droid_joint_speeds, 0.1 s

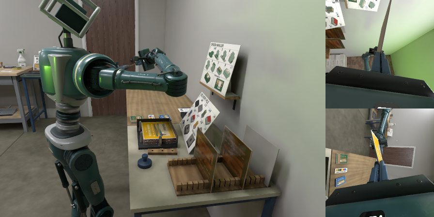R joints 87 58 -72 122 -53 36 -133, 400 -29 489, 12 95 -29, -16 31 94, 2. L joints 59 70 -74 110 24 47 -40, 443 150 438, 21 -92 34, -16 31 94, 2. Torso joints 504. Base. Camera -341 -986 651, 67 66 -34, 71 -70 4

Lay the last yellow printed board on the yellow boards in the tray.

[0.00, 0.00, 0.00, 0.00, 0.00, 0.00, 0.00, 1.00, 0.00, 0.00, 0.00, 0.00, 0.00, 0.00, 0.00, 0.80, 0.000, 0.000, 0.000, 0.00]
